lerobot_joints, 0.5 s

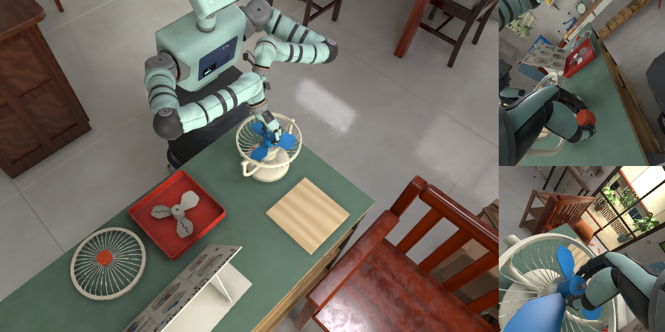R joints 109 58 -77 123 -145 105 -122, 492 -87 167, -1 -3 -100, 100 -3 -1, 35, tips 13 13 105, 19 60 105, 3 61 106. L joints 78 41 -49 144 98 -104 79, 315 -1 127, 0 0 -100, -43 90 0, 24, tips 12 -21 104, 18 -58 106, 3 -58 105. Torso joints 175. Base. Camera 1000 -688 1230, -38 37 -85, 69 72 1
{"right_j1.pos": 108.9, "right_j2.pos": 58.3, "right_j3.pos": -77.1, "right_j4.pos": 122.6, "right_j5.pos": -144.7, "right_j6.pos": 104.7, "right_j7.pos": -121.7, "right_grip.pos": 43, "right_thumb_x.pos": 12.6, "right_thumb_y.pos": 13.2, "right_thumb_z.pos": 104.6, "right_index_x.pos": 18.5, "right_index_y.pos": 60.3, "right_index_z.pos": 105.4, "right_middle_x.pos": 3.1, "right_middle_y.pos": 61.2, "right_middle_z.pos": 105.6, "left_j1.pos": 77.9, "left_j2.pos": 41.0, "left_j3.pos": -48.8, "left_j4.pos": 144.1, "left_j5.pos": 97.6, "left_j6.pos": -103.7, "left_j7.pos": 79.0, "left_grip.pos": 30, "left_thumb_x.pos": 12.3, "left_thumb_y.pos": -21.2, "left_thumb_z.pos": 103.6, "left_index_x.pos": 17.9, "left_index_y.pos": -57.8, "left_index_z.pos": 105.8, "left_middle_x.pos": 3.2, "left_middle_y.pos": -58.5, "left_middle_z.pos": 104.7, "t1.pos": 174.8, "forward.pos": 0.0, "left.pos": 0.0, "turn_left.pos": 0.0}

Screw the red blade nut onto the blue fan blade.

{"right_j1.pos": 112.2, "right_j2.pos": 68.3, "right_j3.pos": -74.1, "right_j4.pos": 124.8, "right_j5.pos": -140.1, "right_j6.pos": 109.8, "right_j7.pos": -125.9, "right_grip.pos": 73, "right_thumb_x.pos": 12.5, "right_thumb_y.pos": 3.7, "right_thumb_z.pos": 104.7, "right_index_x.pos": 18.0, "right_index_y.pos": 74.3, "right_index_z.pos": 105.5, "right_middle_x.pos": 3.1, "right_middle_y.pos": 74.9, "right_middle_z.pos": 105.6, "left_j1.pos": 100.1, "left_j2.pos": 42.8, "left_j3.pos": -50.6, "left_j4.pos": 135.6, "left_j5.pos": 109.7, "left_j6.pos": -108.9, "left_j7.pos": 103.1, "left_grip.pos": 12, "left_thumb_x.pos": 13.3, "left_thumb_y.pos": -29.4, "left_thumb_z.pos": 101.6, "left_index_x.pos": 17.3, "left_index_y.pos": -51.3, "left_index_z.pos": 104.4, "left_middle_x.pos": 3.6, "left_middle_y.pos": -56.2, "left_middle_z.pos": 104.5, "t1.pos": 175.5, "forward.pos": 0.0, "left.pos": -0.2, "turn_left.pos": 0.0}
